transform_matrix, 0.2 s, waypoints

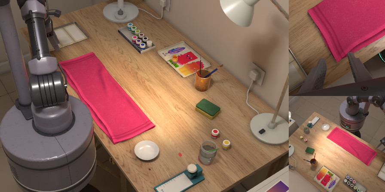R 257 488 127, 25 -10 -96, -36 -93 0, 46. Camera -266 -1028 1321, 40 59 -70, 84 -55 2
matrix: 0.897 -0.364 0.252 0.257 -0.350 -0.931 -0.102 0.488 0.272 0.003 -0.962 0.127; gripper: 0.046

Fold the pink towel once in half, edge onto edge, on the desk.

done
